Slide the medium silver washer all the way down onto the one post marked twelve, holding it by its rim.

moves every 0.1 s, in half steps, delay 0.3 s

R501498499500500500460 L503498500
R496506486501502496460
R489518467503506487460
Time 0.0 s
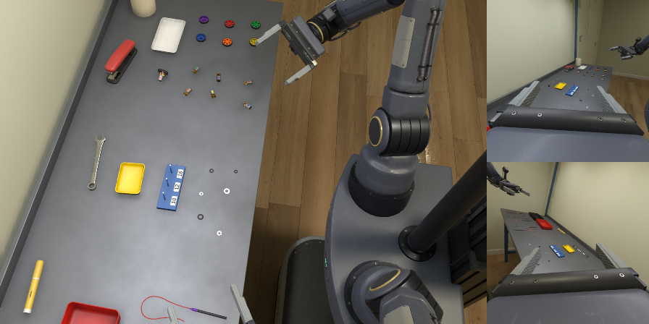C561 R532729448425507435438458567110e606663450 L496725305463507593593511536110e567662263

R481532443506510478500 L501500499
R471544424508512473460
R468548416508514470460
R468550413508516467460
R472550414508516467465
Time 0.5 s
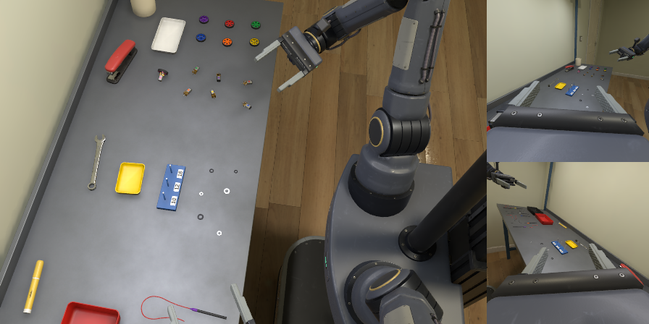C561 R528736438422519440437464569070e606659445 L496725305463507593593511536110e567662263

R471552413509516465500
R472550414511514467500
R471548415509514468500
R476544425507514471500
R483536437506512476500
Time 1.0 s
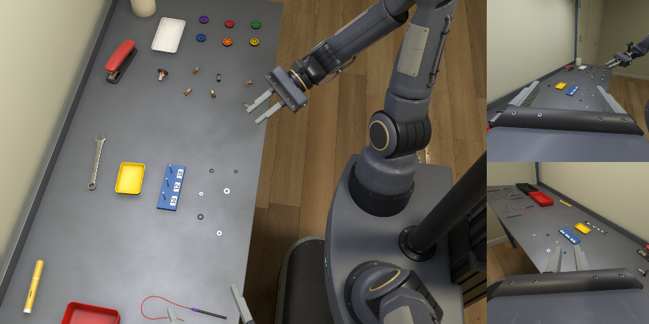C561 R519749415425546453439477576024e605656439 L496725305463507593593511536110e567662263

R486528450506510481500
R487526451505508483500
R487524457503506484500
R491520462502506486500
R492518466503506487500
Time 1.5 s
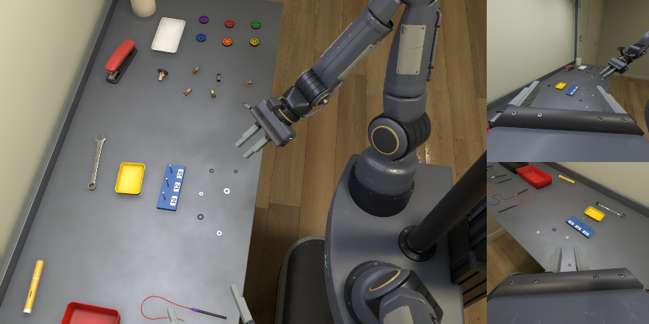C561 R514759399432564463442485580024e595659442 L496725305463507593593511536110e567662263

R491518465503506487500
R489520464503506487500
R488520462503508487500
R489520461505508486500
R489520458505508486500
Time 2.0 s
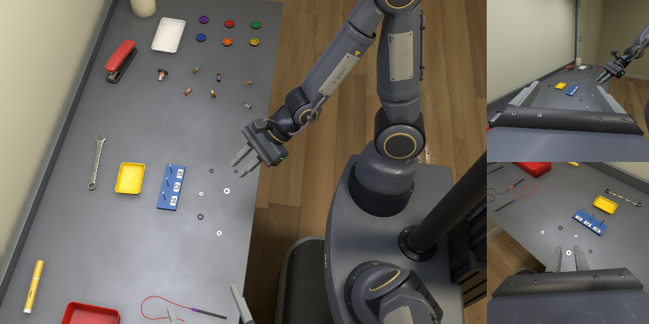C561 R511764389439573468445490583024e582657432 L496725305463507593593511536110e567662263

R487522457505508483500
R484530443506510478500
R477540426508512473500
R477542421508512473500
R480538429507512474500
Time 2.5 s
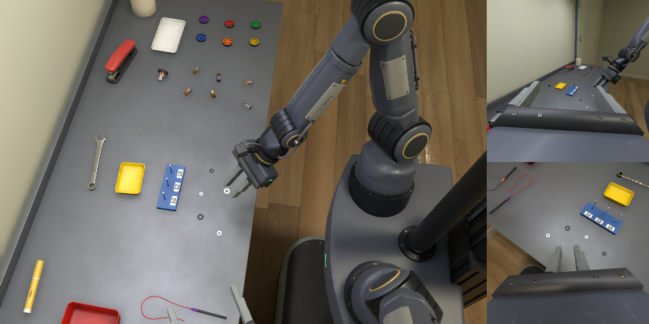C561 R507771378449583476451495587024e572655409 L496725305463507593593511536110e567662263

R488528447504510480500e459526461
R492518464502506486500e466522484
R496510480501504493500e480514496
Re493506499
hold
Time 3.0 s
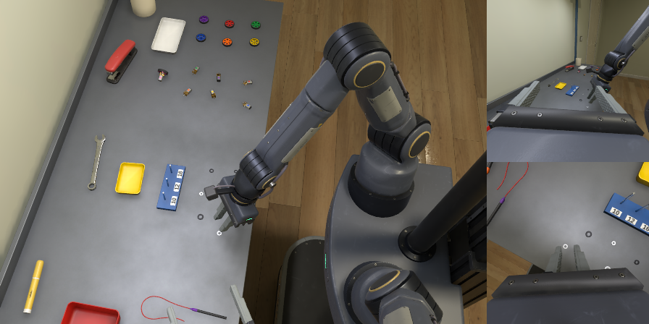C561 R502780361466593485458500591024e561661392 L496725305463507593593511536110e567662263

hold
hold
hold
R502498504
hold
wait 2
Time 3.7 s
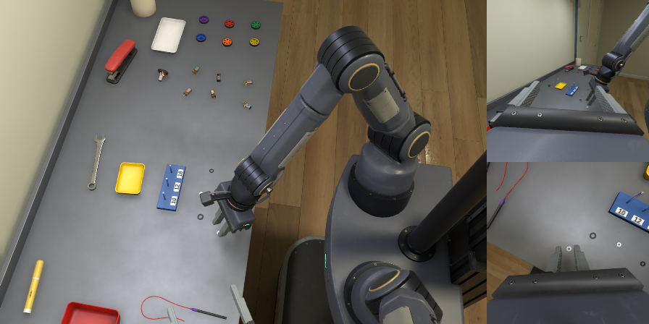C561 R501781360467593485459500591024e560662392 L496725305463507593593511536110e567662263

R497512500500500500496
R491526498
R491534498e468522491
R496532499e473520495
R501524501e480516496
R503512500e489510498
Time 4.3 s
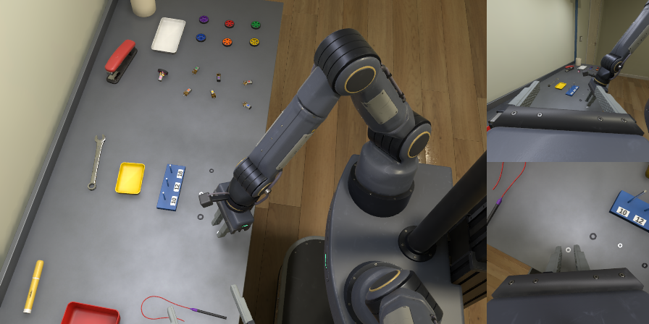C561 R500784360467593485459500591020e556664391 L496726305463507593593511536110e567662263

R503504500
hold
hold
R501498501500500500497
hold
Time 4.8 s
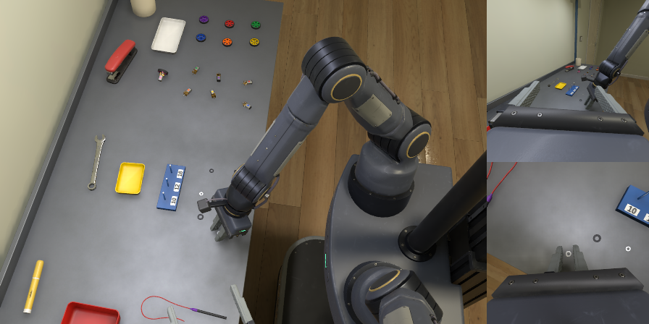C561 R500789360467593485459500591020e553667390 L496726305463507593593511536110e567662263

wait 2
R501500501500500500497
hold
R503498503500500500497
hold
R501498501500500500497
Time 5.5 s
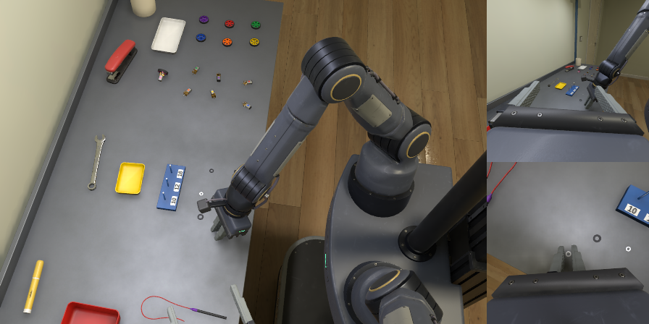C561 R500789360467593485459500591014e553667390 L496725305463507593593511536110e567662263

hold
hold
hold
R492478512
R479454524e504490571
R461432538499500501500e506490599
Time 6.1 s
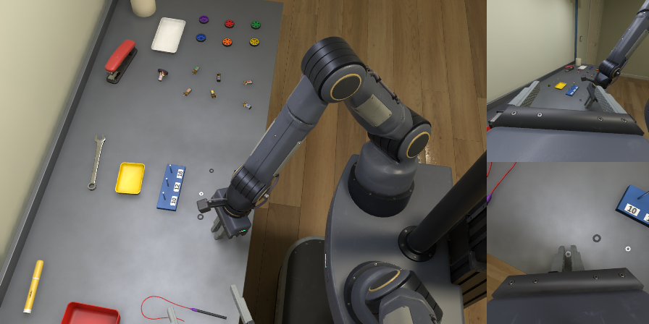C561 R500789360467593485459500591011e553667390 L496725305463507593593511536110e567662263

R451428550
R440442559
R430464567e484526582
R422484573
R421496577
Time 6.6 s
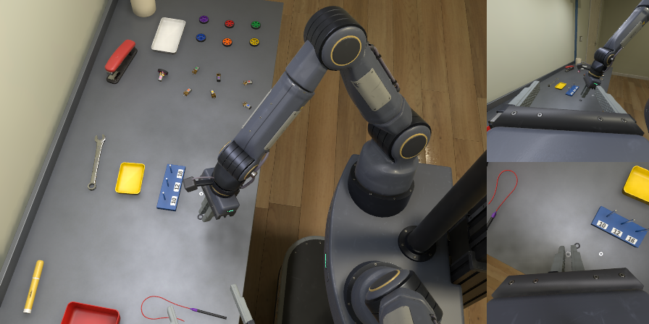C561 R489774370467593485459500591011e555665411 L496725305463507593593511536110e567662263

R426500571e468544554
R437500562e472544547
R453506547
R472512529
R488512513
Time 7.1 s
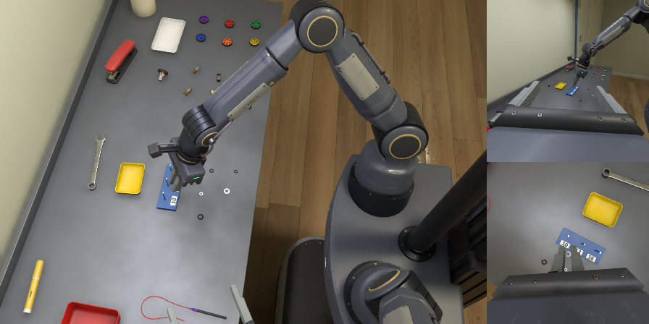C561 R470772388467593485459500591011e548675427 L496725305463507593593511536110e567662263

R496506504
hold
hold
R503500500
hold
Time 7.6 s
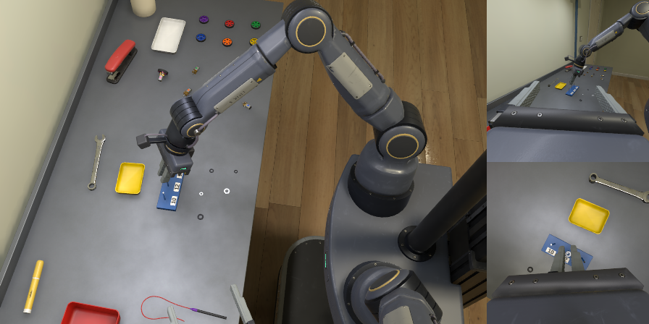C561 R465775392467593485459500591011e545679429 L496725305463507593593511536110e567662263

hold
hold
hold
R503498500
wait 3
R500500500
R501504499
R503508500
R503510500
R501512501
R501516501
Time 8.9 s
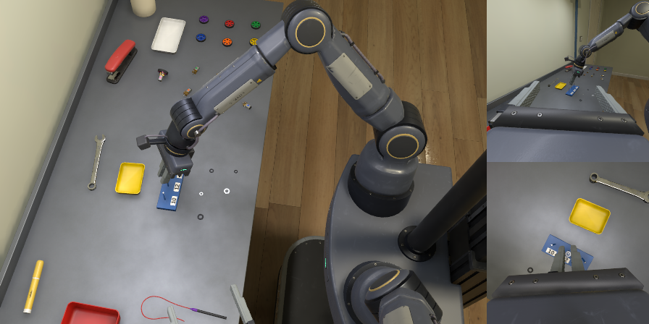C561 R466776391467593485459500591011e545679429 L496725305463507593593511536110e567662263

R503520503
R501522501
R501522501
R501520501
R501518501
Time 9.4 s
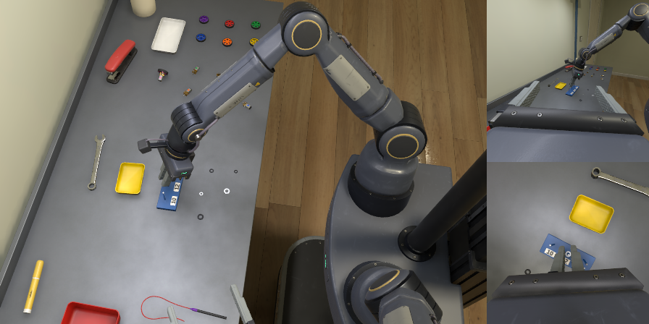C561 R466780391467593485459500591011e543681429 L496725305463507593593511536110e567662263

R501516501
R501512501
R503508500
hold
hold
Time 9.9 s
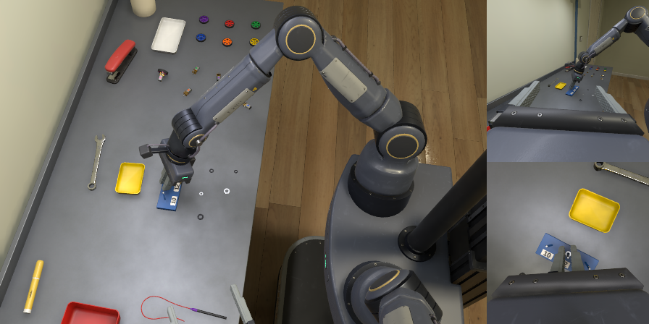C561 R465785391467593485459500591011e541684428 L496725305463507593593511536110e567662263

hold
R501498501500500500511
hold
hold
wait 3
R501494501
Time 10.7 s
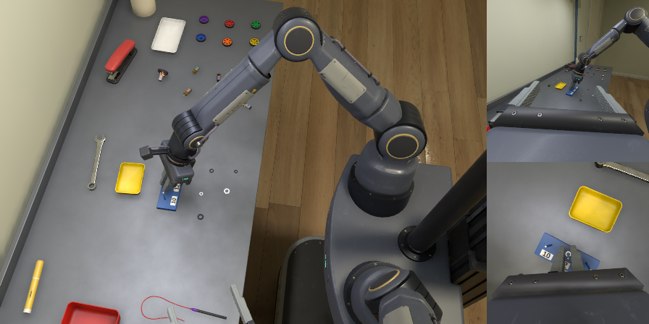C561 R466786391467593485459500591021e541684428 L496725305463507593593511536110e567662263

R501476501
R503452503499500501500
R509428505
R517414507499500504500
R532410512
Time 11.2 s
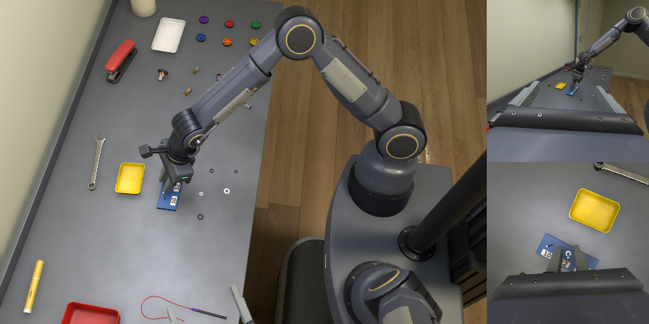C561 R466782391466593485459500591022e543682429 L496726305463507593593511536110e567662263

R541420517499500501500e559452515
R536438516499500501500
R528456514
R516478506
hold
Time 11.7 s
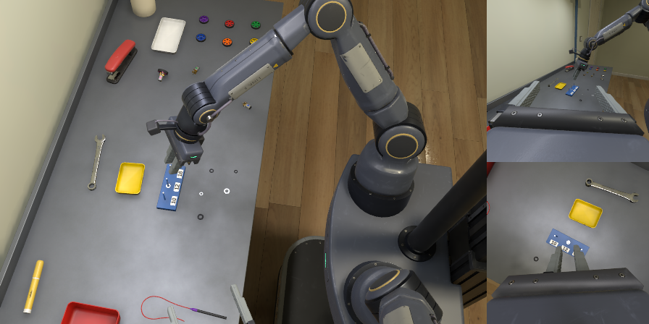C561 R473761395464592484459500591022e557670433 L496725305463507593593511536110e567662263

hold
hold
hold
hold
hold
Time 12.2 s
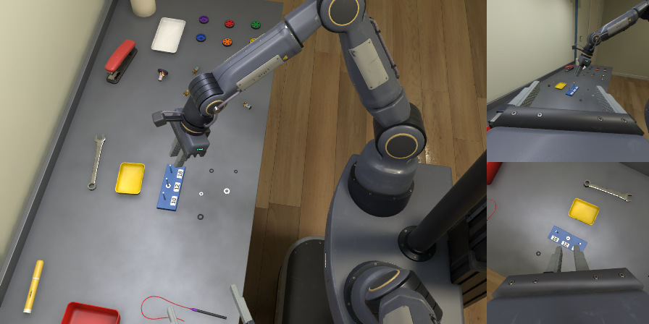C561 R474759395464592484459500591022e559668434 L496725305463507593593511536110e567662263

hold
hold
hold
hold
hold
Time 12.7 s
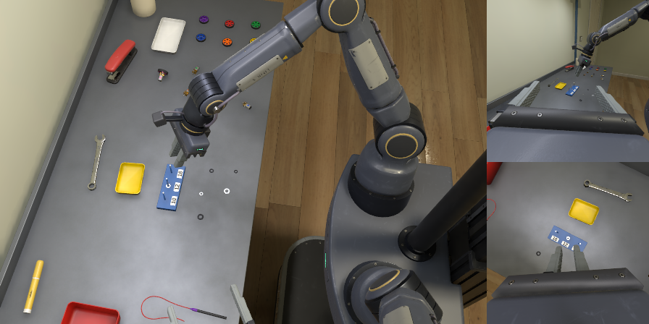C561 R474759395464592484459500591022e559669434 L496725305463507593593511536110e567662263

done
